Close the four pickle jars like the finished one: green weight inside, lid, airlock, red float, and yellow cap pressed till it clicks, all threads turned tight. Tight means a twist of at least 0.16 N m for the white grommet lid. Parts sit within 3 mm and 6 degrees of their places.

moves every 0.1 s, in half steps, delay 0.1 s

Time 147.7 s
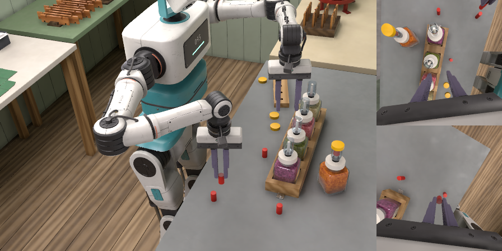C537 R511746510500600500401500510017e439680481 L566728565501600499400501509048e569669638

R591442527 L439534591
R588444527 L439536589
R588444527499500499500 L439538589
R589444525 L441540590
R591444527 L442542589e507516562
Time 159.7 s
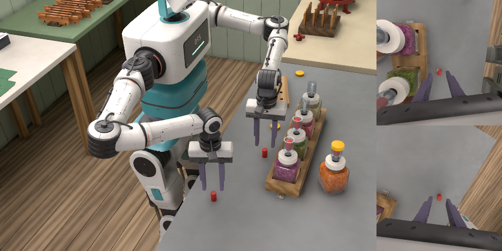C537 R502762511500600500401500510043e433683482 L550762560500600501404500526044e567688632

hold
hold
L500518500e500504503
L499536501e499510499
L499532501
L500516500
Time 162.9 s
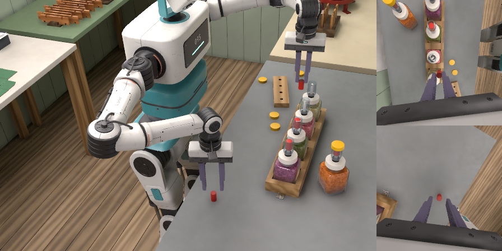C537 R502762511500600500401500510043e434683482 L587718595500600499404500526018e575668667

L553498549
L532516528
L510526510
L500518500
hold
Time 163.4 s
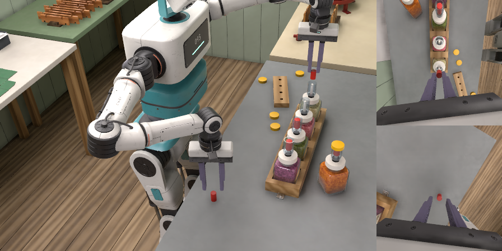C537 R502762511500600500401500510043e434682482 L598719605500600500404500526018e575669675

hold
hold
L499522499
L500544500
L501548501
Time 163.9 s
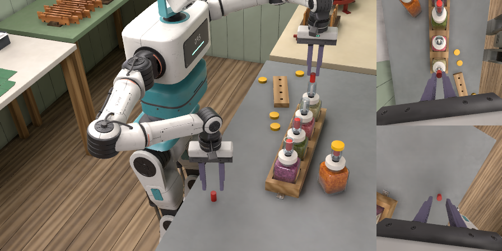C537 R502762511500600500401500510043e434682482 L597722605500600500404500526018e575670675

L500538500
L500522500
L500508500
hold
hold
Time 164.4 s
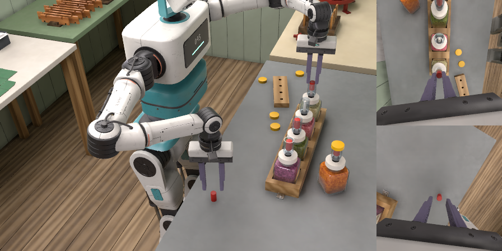C537 R502762511500600500401500510043e434682482 L598729605500600500404500526018e576674676

R499518499
R499534499
R500532500
R500518500
hold
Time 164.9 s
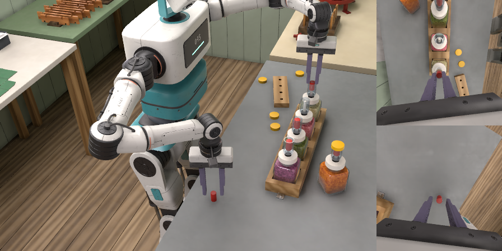C537 R502768511500600500401500510043e434683482 L598729605500600500404500526018e576674676

hold
R500500500500500500460 L500500500500500500514
R500500500500500500460
R500500500500500500460
R500500500500500500460
R500500500500500500480
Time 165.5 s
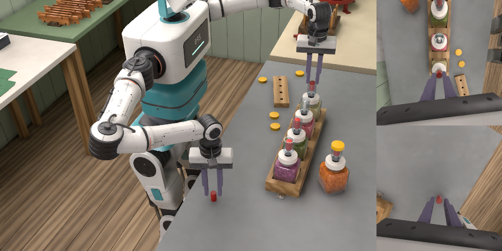C537 R502768511500600500401500510018e434684482 L598729605500600500404500526032e576674676

hold
R500498500 L500498500
R500482500 L500486500
R503466503 L499474504500502500500
R521456518 L489476526500508500500
R544452535 L480488550500518500528e491490552
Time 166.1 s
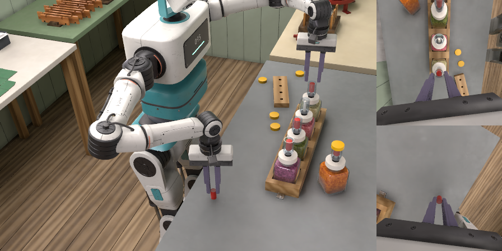C537 R502764511500600500401500510018e434683482 L597727605500600500404500527032e576673676

R560452547e586480492 L473506568500526500500e487502571
R569454553 L469522578500532500500e481514582
R573456557 L467530580500534500500
R573458560 L466534578501534501500
R573458560 L467536577501536501500
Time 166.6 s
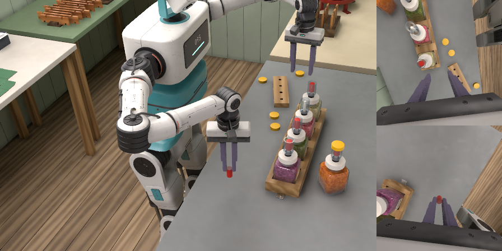C537 R518752523500600500401500510018e457678481 L590729623501600500413501550060e571675695

R572458558 L469536578501536501500
R574458558 L467536580501534501500
R574458558 L467538577501534501500
R574460558e583470544 L469538575500534500500
R572460558 L467538577501534501500
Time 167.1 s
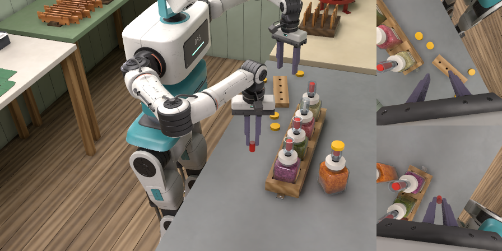C537 R538740540499600500401499510018e483673489 L581739644501600500434500575060e560680716

R572458558 L467538577501534501500
R573460557 L467540577499534501500
R574460558 L467540577500536500500
R573460560 L467538577501536501500
R574458558 L469540575501534501500
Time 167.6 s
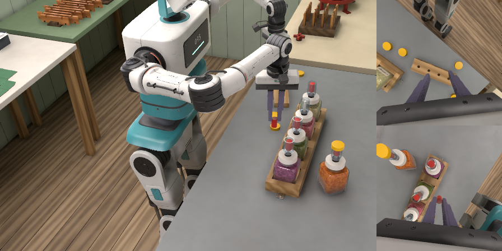C537 R560728558499600500401499510018e507665509 L571751667500600500466500594060e535682736

R574460558 L470542574500534500500
R574462558 L474542564500530500500
R574464558 L478540551500522500500e447496518
R569474553 L489536528500512500500e473502507
R560486544 L497532509
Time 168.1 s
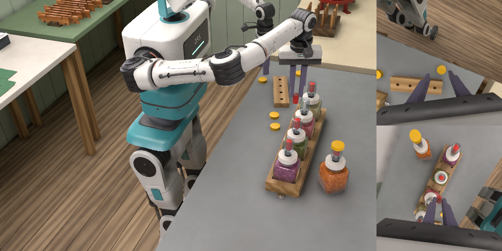C537 R578718572499600500401499510018e518661528 L564761684500600500490500600060e520680743

R537506525 L500518500
R514522505
R501518496
L500500500
R500502500
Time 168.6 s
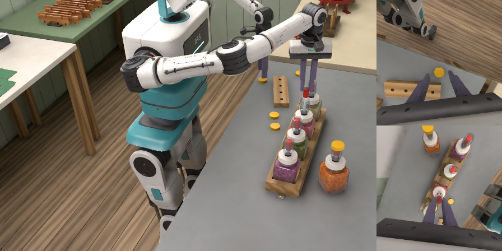C537 R586719578500600500401500510018e522662540 L564765685500600500492500600060e519680743

hold
hold
hold
R500520500
R500542500
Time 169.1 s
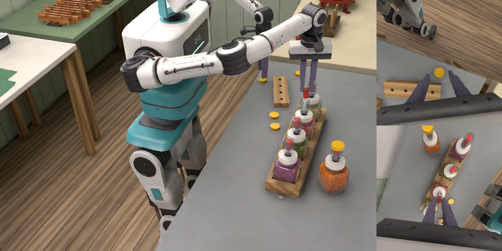C537 R586720578500600500401500510018e522663540 L564765685500600500492500600060e519680743

R500548500
R500538500
R499520501
hold
hold
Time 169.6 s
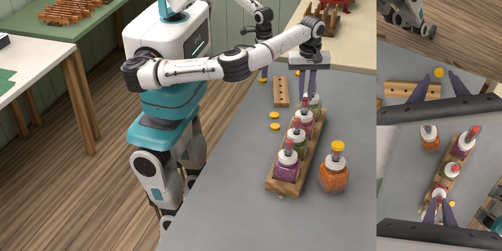C537 R586729579500600500401500510018e523667538 L564765685500600500492500600060e519680743

R500500500
L500502500
L501512499
L501526499
L500536500
L500538503
L500528500
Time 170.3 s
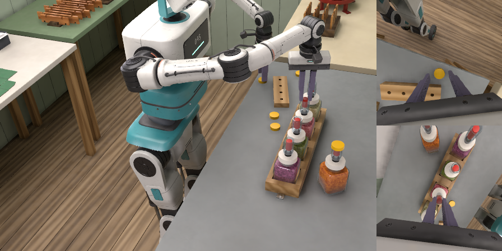C537 R586729579500600500401500510018e523667538 L564771685500600500492500600060e522680742

L501516499
L500506500
hold
hold
R500500500500500500514 L500500500500500500460
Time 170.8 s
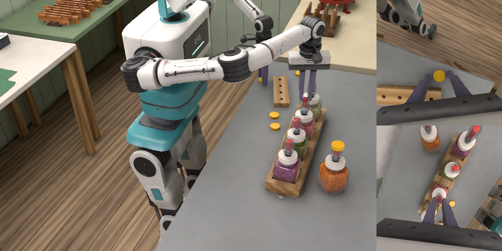C537 R586729579500600500401500510018e523667538 L564775685500600500492500600060e523680742

L500500500500500500460
L500500500500500500460
hold
hold
L500500500500500500460
L500500500500500500490
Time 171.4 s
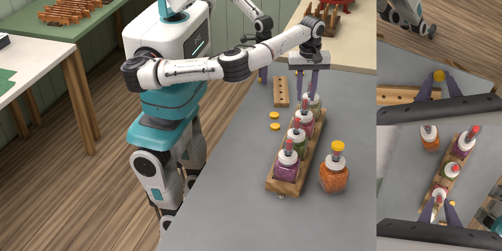C537 R586729579500600500401500510032e523667538 L564775685500600500492500600037e523680742

L500500500500500500490
R500498500 L500498500500500500490
R500486500 L500482500
R496474499 L501466496
R470476496 L505456472503500500500
R443484492500500500528 L510450443
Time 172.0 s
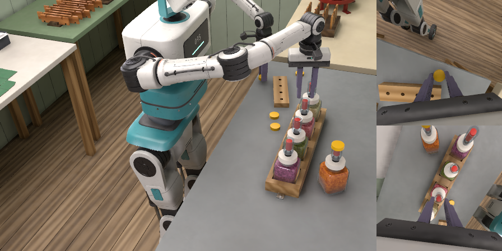C537 R585726579500600500401500510032e523666538 L564770684500600500491500600037e522680742

R423500487 L516450423504500501500
R411516486 L517452413504500501500
R406528487e462500430 L518454409506500500500
R406532487 L518454406506500500500
R406532487 L518454406504500501500e596496418
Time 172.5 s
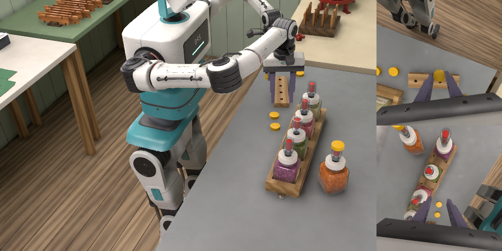C537 R563728575501600500401501510058e515664520 L569756662500600505492495600037e543683732

R406534487 L518456406504500501500
R406536487 L520456408506500500500
R408538486 L518456406506500500500
R409540487 L518458406504500501500
R411540489 L518456406503502500500
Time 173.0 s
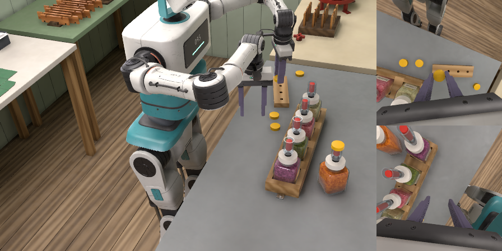C537 R537738572501600500401501510060e505667505 L574744636499599510491490599037e566681707

R416544489 L518456406504502499500
R423546490 L518456406504500499500e528468393
R443542492 L518458406506500500500e515446398
R467536496 L520458408504500501500e506444399
R486522497 L520458408503500500500e496446398
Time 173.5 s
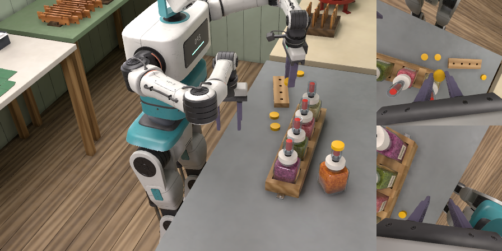C537 R518750569500600500401500510060e497672498 L579732611498599516492484598037e575673678

L518458406504500499500e488458394
R500500500 L520462405504500499500e480468391
L520468405504500499500e469468392
L520484413e466480400
L516502429501500499500e469500414
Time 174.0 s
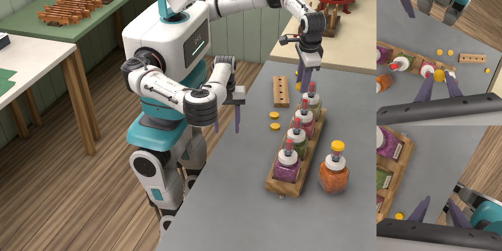C537 R517751569500600500401500510060e497674497 L584722585498598520492479598037e571661647

L511518460
L505528486
L503520500
hold
hold
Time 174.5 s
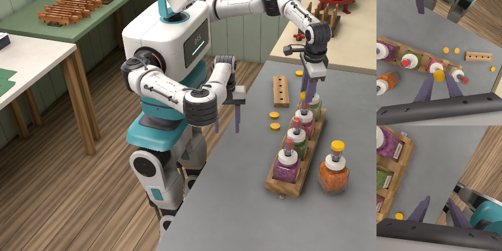C537 R517751569500600500401500510060e497674497 L586726578498598521492479597037e567663636

hold
L501510501
L501518501
L500514503
L500506503
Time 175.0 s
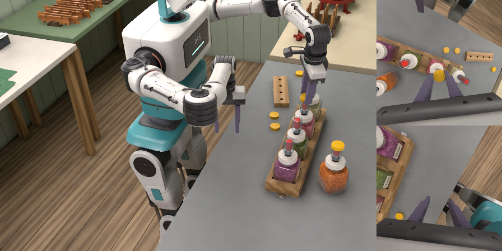C537 R517751569500600500401500510060e497674497 L586728578498598521492479597037e567664636

L500502506
L500502506497500500500
L501502504489500500500
L500502503479500499500
L499504501473500499500
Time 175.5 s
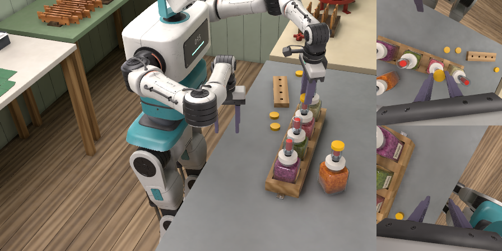C537 R517751569500600500401500510060e497674497 L586729579499599515492485599037e569664640

L499506499473500499500
L499506499484500499500
hold
L500502497
hold
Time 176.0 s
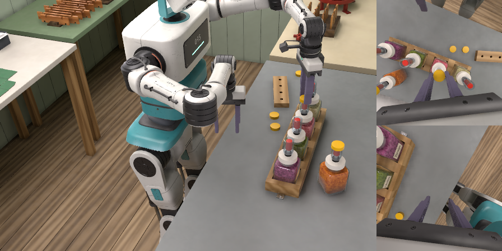C537 R517751569500600500401500510060e497674497 L586730579500600500492500600037e573666653

hold
hold
L500506500
L500514500
L501518501
L501524501
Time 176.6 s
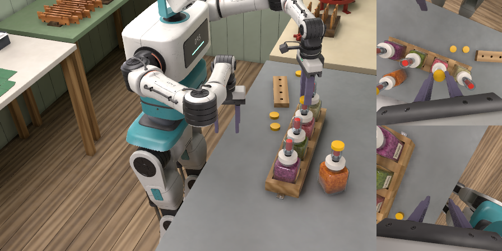C537 R517751569500600500401500510060e497674497 L586730579500600500492500600037e573666652

L501532501e501508501
L501536501
L501538501
hold
hold
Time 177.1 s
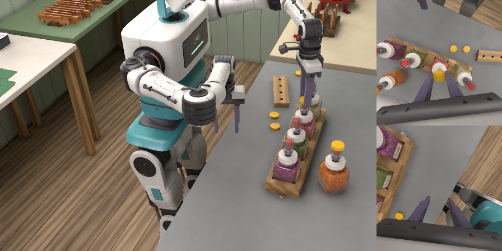C537 R517751569500600500401500510060e497674497 L586731579501600499491501600037e573666653

hold
L501518501
L501506501501500501517
L500504500
hold
hold
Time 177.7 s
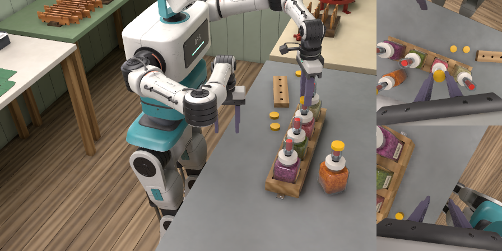C537 R517751569500600500401500510060e497674497 L586732579500600500491500600037e573666653

hold
L500500500
L500496500
L500476500
L500454503
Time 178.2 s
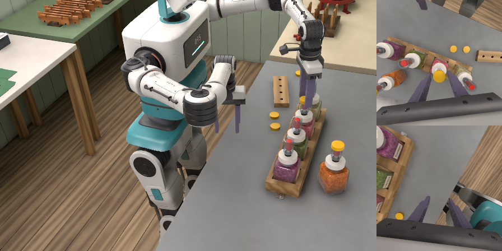C537 R517751569500600500401500510060e497674497 L586732579500600500491500600054e573666653

L503438514
L506436534500496500506e496466530
L511456563500494500500e502476558
R503500503 L517482589500492500500e506490583
R519502512500494500500 L518506599501492501500
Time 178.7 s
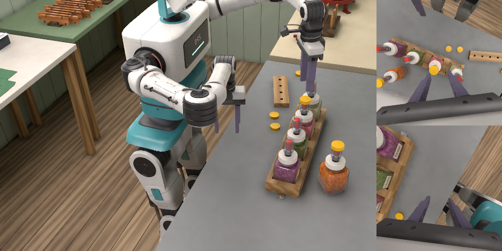C537 R517751569500600500401500510060e497674497 L587718586501600500489500599054e573660660

R537506525500486500500 L518522599501492501500
R559510537500480500500 L518534599501492501500
R576512548500476500500 L517538597501492501500
R584514554500474500500 L517540595500492500500e484518585
R584514554500472500500 L518540593500490500500
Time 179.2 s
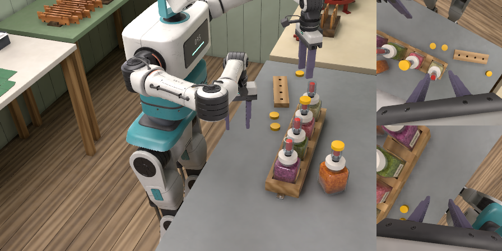C537 R529753577499600500400499496060e507676506 L592723613500600500482500598060e573665685

R584514554500472497500 L518540593501492501500
R583514555500474497500 L516542593501492501500
R584516554501474499500 L516542593500492500500
R583518552501474499500 L517542594500492500500
R574524547501478499500 L518540593503492500500
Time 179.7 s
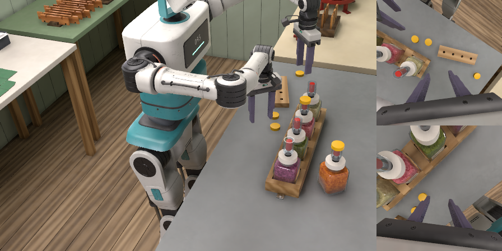C537 R552757592499600500404499471060e520680525 L597735639500600499474501596060e565672707

R560528539500484497500 L517540592503492500500
R536532521500490497500 L517540592500492500500e458512552
R513530507 L517542595500492500500
R500518500 L518540593500492500500
R499506499 L517542592500492500500
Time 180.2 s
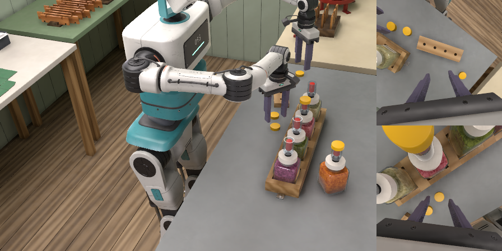C537 R565765600499600500409499459060e524685538 L602747667500600500466500594060e552678725

L517544592501490499500
L516546590501492499500
L514546580501494499500
L512546565500494500500
L508540535
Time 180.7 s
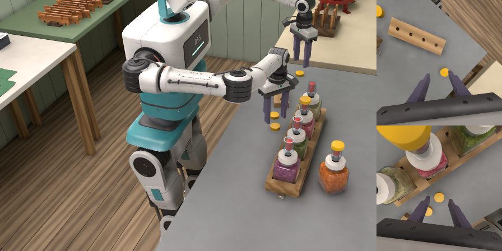C537 R565765600500600500409500459060e524685538 L606760690500600500459500591060e543682732

L503532511
L500518500
L500506500501500499500
L499500499
hold
